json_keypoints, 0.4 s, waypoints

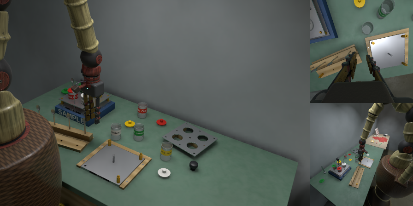R 449 50 148, 1 -1 -100, 0 -100 1, 34. Base. Camera -297 -838 896, 69 52 -50, 64 -77 8
{"arm": {"points": [447.7, 50.7, 267.8, 448.9, 76.8, 147.6, 448.9, 23.0, 148.0]}, "base": [0.0, 0.0, 0.000]}

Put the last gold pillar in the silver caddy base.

{"arm": {"points": [368.3, 187.8, 283.4, 368.5, 214.6, 163.4, 368.6, 160.8, 163.4]}, "base": [0.1, 0.0, 0.000]}
